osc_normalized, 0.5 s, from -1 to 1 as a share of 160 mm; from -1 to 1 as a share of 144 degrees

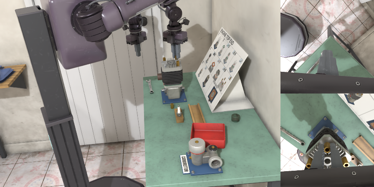R 509 27 209, 0 0 -100, 42 -91 0, 12. L 427 321 151, 0 0 -100, 97 25 0, 0. Base. Camera -166 -1191 755, 31 83 -47, 91 -41 -11

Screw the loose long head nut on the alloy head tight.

[0.000, 0.000, 0.000, 0.000, 0.000, 0.034, 0.58, 0.000, 0.000, 0.000, 0.000, 0.000, 0.000, 0.99, 0.000, 0.000, 0.000]
